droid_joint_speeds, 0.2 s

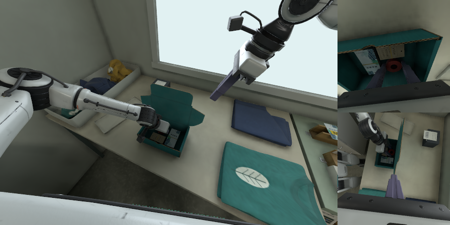R joints 115 42 -100 100 114 -76 -17, 476 -119 309, 10 29 -95, 96 -29 1, 0. L joints 86 29 -119 104 52 -53 78, 496 90 22, 39 -12 -91, 29 96 0, 56. Torso joints 388. Base. Head 7 49. Camera 148 9 575, 66 8 -75, 12 -99 0

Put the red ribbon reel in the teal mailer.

[0.00, -0.01, 0.00, -0.01, 0.00, 0.00, 0.00, 1.00, -0.01, 0.00, 0.00, -0.01, -0.01, 0.01, 0.00, 0.48, 0.000, 0.000, 0.000, 0.00, 0.00, 0.00]
